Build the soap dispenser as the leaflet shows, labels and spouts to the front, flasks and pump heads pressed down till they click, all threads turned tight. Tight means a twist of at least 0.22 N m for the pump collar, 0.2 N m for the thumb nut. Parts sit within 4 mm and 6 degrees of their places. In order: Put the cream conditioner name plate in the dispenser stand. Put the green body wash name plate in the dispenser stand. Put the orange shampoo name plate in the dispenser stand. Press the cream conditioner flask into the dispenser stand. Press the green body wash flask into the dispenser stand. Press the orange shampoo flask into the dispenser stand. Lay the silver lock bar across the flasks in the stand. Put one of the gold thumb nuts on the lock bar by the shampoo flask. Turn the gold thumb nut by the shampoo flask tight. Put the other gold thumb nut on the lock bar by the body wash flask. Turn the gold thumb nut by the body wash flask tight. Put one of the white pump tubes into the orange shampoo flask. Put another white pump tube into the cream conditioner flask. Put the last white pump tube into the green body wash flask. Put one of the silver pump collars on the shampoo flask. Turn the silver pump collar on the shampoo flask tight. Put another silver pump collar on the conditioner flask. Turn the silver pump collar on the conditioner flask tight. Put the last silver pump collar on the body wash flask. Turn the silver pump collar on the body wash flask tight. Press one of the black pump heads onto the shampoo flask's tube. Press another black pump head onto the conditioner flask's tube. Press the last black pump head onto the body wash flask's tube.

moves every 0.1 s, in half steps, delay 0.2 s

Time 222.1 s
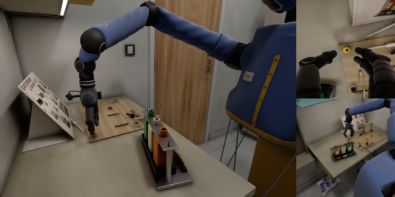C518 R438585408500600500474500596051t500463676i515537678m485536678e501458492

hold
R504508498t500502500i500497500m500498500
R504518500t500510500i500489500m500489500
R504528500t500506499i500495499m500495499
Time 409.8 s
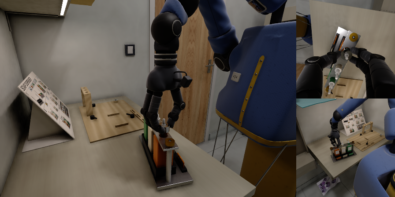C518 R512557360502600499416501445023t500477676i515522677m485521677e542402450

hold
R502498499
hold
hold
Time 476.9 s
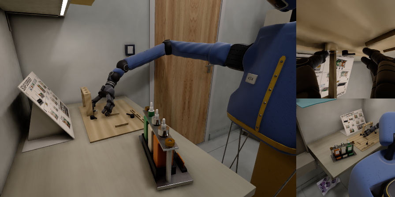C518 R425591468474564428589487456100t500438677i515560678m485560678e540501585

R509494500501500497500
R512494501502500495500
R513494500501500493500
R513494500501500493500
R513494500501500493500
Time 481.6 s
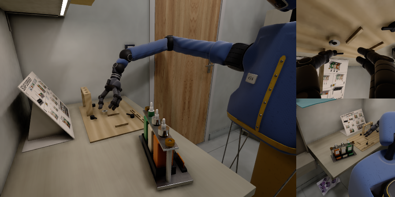C518 R438584470483581443584481449063t500455677i515540678m485540678e540489583

R486488508549514481500t500505500i500495500m500495500e418444398
R488488507551514482500t500506500i500496500m500496500e417448388
R488490507550512483500t500506498i500494499m500494499e420440375
R489494506543510486500t500503500i500498500m500498500
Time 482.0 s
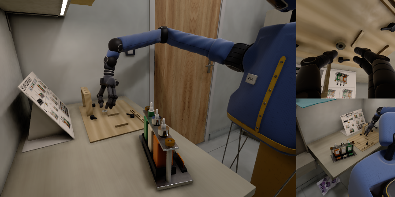C518 R435583473492596475576489436045t500465677i515533678m485533678e525476564

R492496502535508488500t500508498i500494499m500494499
R496506502523506492500t500499501i500501501m500500501
R500512500
Rt500496501
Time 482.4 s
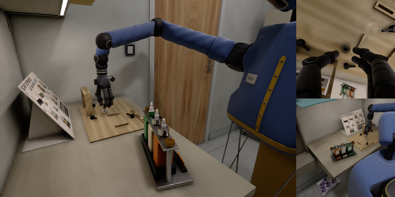C518 R433583475500600498571499430034t500472676i515528677m485528678e514467545

R502500499i500501500
Rm500501500
hold
hold
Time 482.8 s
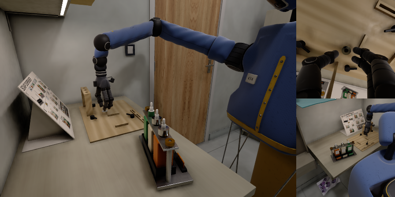C518 R433585475500600499571499430040t500468677i515530678m485530678e513468544

hold
hold
hold
R503498501
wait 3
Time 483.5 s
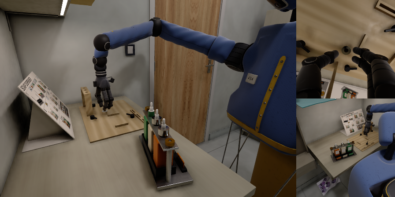C518 R433585475500600499571499430040t500468677i515530678m485530678e513468544

R502506499
R503518501
R503528501
R503528501
R503522501
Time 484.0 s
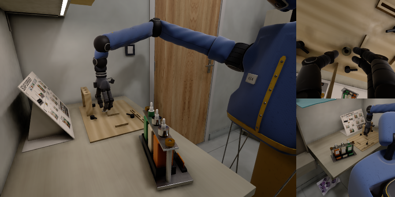C518 R433588476500600499571499430040t500468677i515530678m485530678e513470545

R502512499
R504504498
R504500498
hold
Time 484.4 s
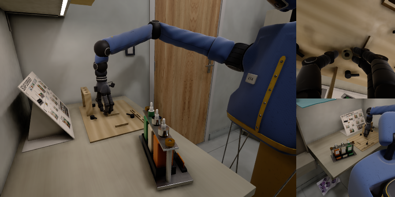C518 R433593476500600499571499430040t500468677i515530678m485530678e512472545

hold
Rt500505500i500496500m500495500
Ri500495500m500494500
Rt500505500i500495500
Rt500505500i500495500m500494500
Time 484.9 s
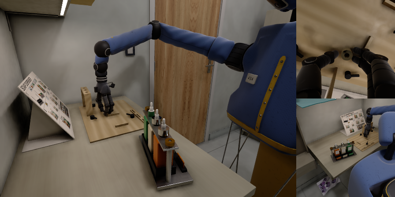C518 R433593476500600499571499430036t500470677i515529678m485528678e512472545

Rt500505500i500495500
Rt500505499i500496499m500495499
Rt500510496i500493497m500491496
Rt500514494i500490496m500488495
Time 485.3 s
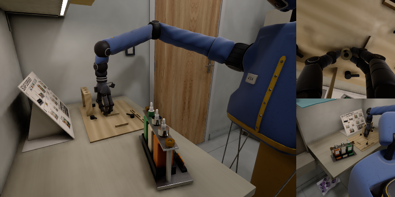C518 R433593476500600499571499430026t500475677i515523678m485524679e512472545

Rt500510496i500494498m500491497
R501496497t500510496i500494498
Rt500511496i500493498m500490497
hold
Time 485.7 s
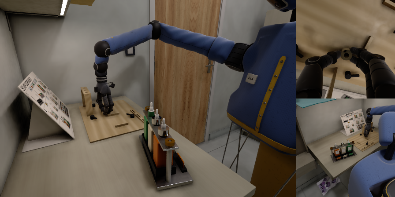C518 R433593476500600499571499430024t500476676i515522677m485523678e512472545

hold
R504484498e499494494
R507472496501496502500e503484494
R514462488501480502500
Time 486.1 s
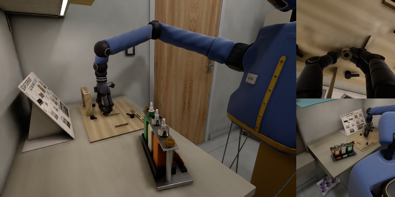C518 R433592476500600499571499430023t500477676i515522677m485523678e512472544

R524460478500462500500
R537458464502442499500t500511496m500489496
R548458454502426499500t500513495i500492497m500487495
R553460447502420499500t500515494i500491497m500486495e506460481
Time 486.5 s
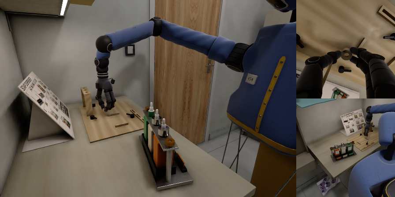C518 R438584471500600500587500451023t500477676i515521677m485523678e514465544

R553462447500418500500t500516494i500491497m500485495e508458480
R552464445500418500500e507462478
R552466445499418498500e506466477
R551464443499420498500e506464474
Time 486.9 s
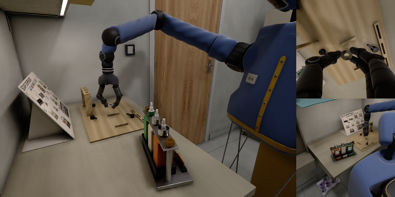C518 R449577460499600500599501511022t500477675i515520677m485523678e517456540

R553462442500420500500
R553462442500420500500
R553462442501420497500
R553464442501420497500e508460464
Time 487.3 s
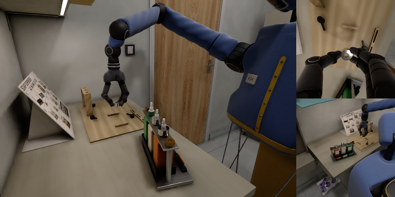C518 R459569448499600500575500566022t500478675i515520677m485523678e519447534

R552464440500420500500e511458465
R552462440500420500500e499484478
R552460440500420500500e493496483
R552464440499420498500e499484473
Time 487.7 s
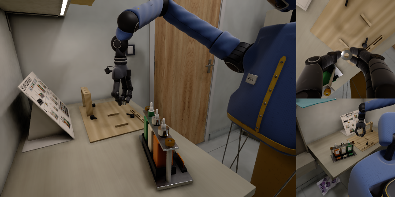C518 R470562435500600501524500597022t500477676i515521677m485523678e520439527

R552462440499420498500e508468464
R554462439500420500500e511464460
R553460438500420500500e512464459
R552460440499422498500e514464458
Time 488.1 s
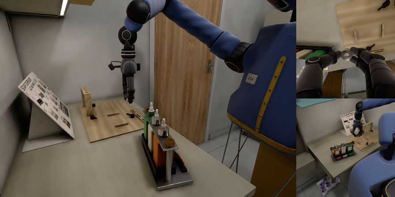C518 R481554422499600500463500593023t500477676i515522677m485523678e522432519

R552464440499420498500
R552464440500420500500
R552466440500420500500
R555468441500420500500e519466456
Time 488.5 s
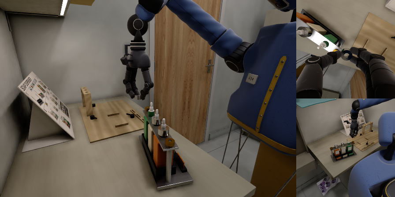C518 R492546409500600500417500556023t500477676i515522677m485523678e525423509

R552474445500424500500e519468456
R540486456500440500500
R526500472499460498500
R513510486499480498500
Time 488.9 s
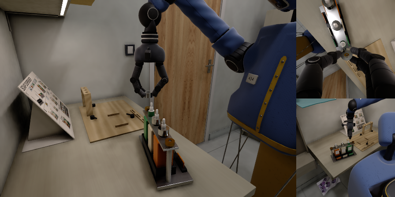C518 R502541398499600500400499505023t500477676i515522677m485523678e530416499

R506514494
R504508498t500513495i500491497m500487495
Rt500509497i500494498m500489496
R504496498500500500500
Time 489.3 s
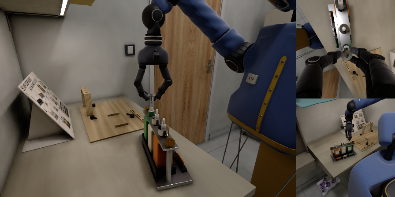C518 R503544396500600500400500496023t500477676i515522677m485523678e528417498

Rt500510497
hold
hold
hold
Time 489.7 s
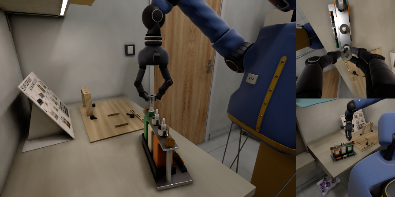C518 R504544396500600500400500495023t500476676i515522677m485522678e528417498

R499502498
R499508498
R499520498
R501530497
R502534499
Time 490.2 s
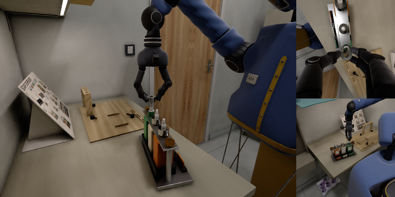C518 R503546396500600500400500496023t500476676i515522677m485522678e527418497

R504530498498500501500
R504520498
R504510498
hold
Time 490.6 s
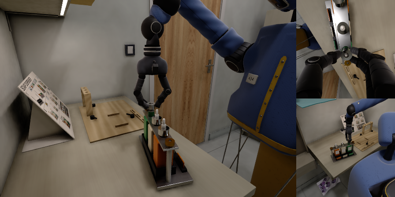C518 R503553396500600499400500496023t500476676i515522677m485522678e524422497

hold
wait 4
R504500498503500501500
R504504498
R503508496e497502495
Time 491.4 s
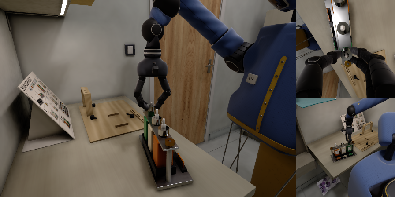C518 R503554396500600499400500496023t500476676i515522677m485522678e523422496

R502510499
R502508499
R502508499
R502506499
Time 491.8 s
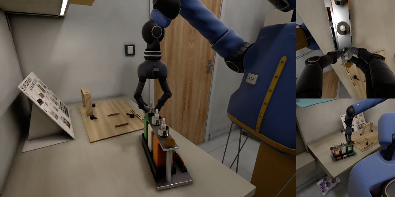C518 R503556396499600500400500495023t500476676i515522677m485522678e523422495

R502504499t500511496
R504498498t500514495i500492498m500488496
hold
hold
hold
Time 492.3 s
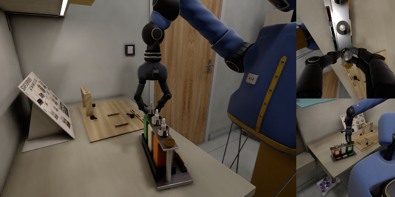C518 R503557396499600500400499496023t500477676i515522677m485522677e522423495

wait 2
R501498497500520500500
R501498497500542500500
R501498497500568500500t500507497i500497499m500493498
R501500497500588500500e482522509
R501500497500598500500t500508497
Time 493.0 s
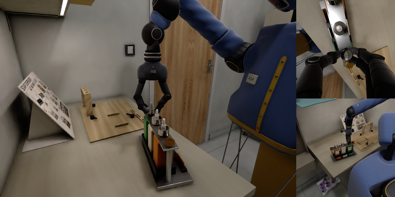C518 R503557396500600500401499517023t500476676i515522677m485522677e521425496

R501498497500598500500m500492498e483522507
R499500498500598500500m500493498
R500500500500598500500e484524508
R500498500500600500500t500508498i500498500
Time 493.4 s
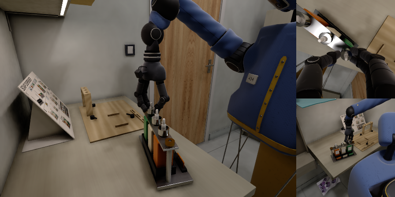C518 R503557396500600501437499578024t500476676i515522677m485522678e517429497

R500500500500600500500
R500500500500600500500e484522508
R500500500500598500500m500494498
R501500502500596500500
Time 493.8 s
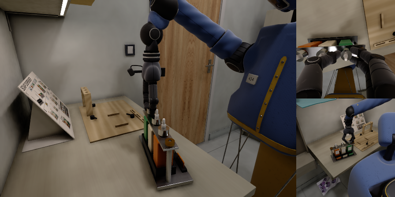C518 R502557396501600500508500600024t500475676i515522677m485522678e514434499

R501500502500594500500e487522509
R501500502500594500500
R503500501500596500500
R503500501500596500500e489522508
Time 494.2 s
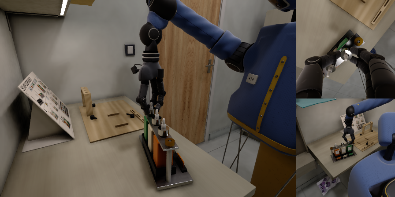C518 R502557396501600500571500570024t500476676i515522677m485523678e512438501

R504500503502594499500
R504500503502594499500
R504500503500594500500e490520507
R505500502500596500500
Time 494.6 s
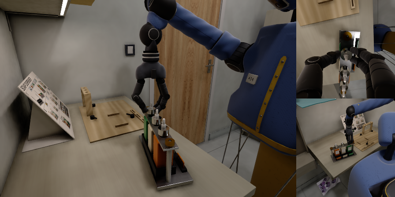C518 R502557396501600500600499506024t500476676i515522678m485523678e509443503

R505500502500596500500
R505500502500594500500e489520506
R506500499500594500500
R506500499500594500500e491518505
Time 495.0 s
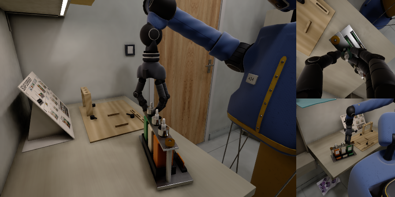C518 R502557397500600499579499438024t500476676i515523678m485523678e507446504

R506500499499594498500
R506500499499594498500e492518502
R505500497500594500500e496506500
R505500497500592500500e509480495
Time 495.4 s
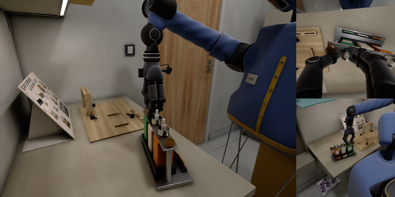C518 R502557397500600499519499402024t500476676i515523678m485523678e506450505

R505500497500590500500e508484498
R505498497500590500500
R503500496499592498500e492518502
R503500496499588498500
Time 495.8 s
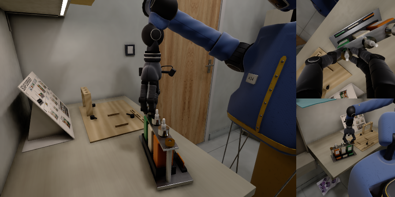C518 R503557397499600500453499412024t500476676i515523678m485523678e507447503

R503498496500554500500
R503500496500520500500
hold
hold
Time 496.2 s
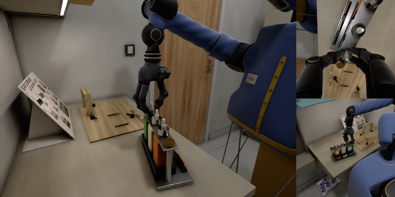C518 R503557397500600500416499446024t500476676i515523678m485523678e506449503

R504498498500494500500t500505498m500495499e505490502
R504498498500488500500t500502500i500499500m500498500e513474500
R504498498500470500500t500499500i500501500m500501500e519466497
R502496499500450500500t500498500i500502500m500502500
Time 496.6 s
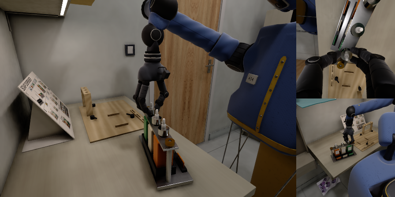C518 R503557397500600500417500444025t500476676i515523678m485523678e507446503

R502494499500430500500t500497500i500504500m500503500e511484503
R500492500500414500500t500496500i500504500m500504500
R501492502501408502500e510484502
R500496500501408502500t500498500m500502500e509484500
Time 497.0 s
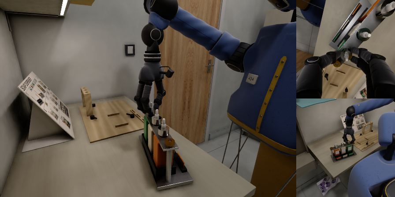C518 R503557397500600499447500415030t500473676i515526678m485526678e510441503

R501496497500406500500i500501500
R501498497500406500500t500499500i500501500e508488498
R500498500500406500500t500499500
R499496498501406502500e511484494
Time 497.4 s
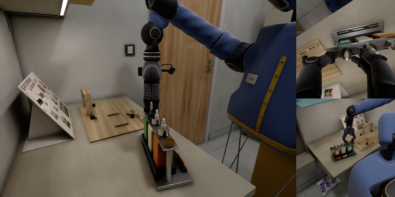C518 R503556397501600499515499401035t500471676i515528678m485528678e512437502

R499496498501406502500
R503498496501406502500
R503498496500410500500
R501498497500412500500
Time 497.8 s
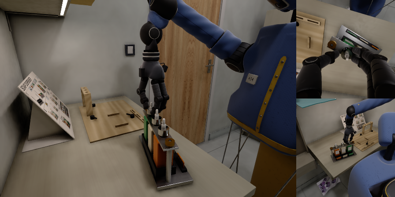C518 R502556397500600500576500435036t500470676i515529678m485528678e515434500

R501498497501410502500
R503496496501406502500
R504496495501404502500e510484493
R503498496500404500500
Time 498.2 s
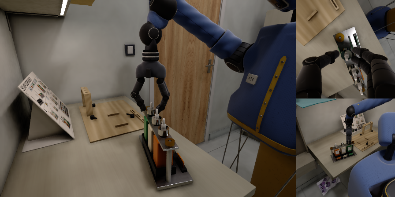C518 R502557397500600500600500498036t500470676i515529678m485528678e516432499

R503498496500404500500e511482492
R503498496500404500500
R505496497501402502500e514480492
R505498497501402502500
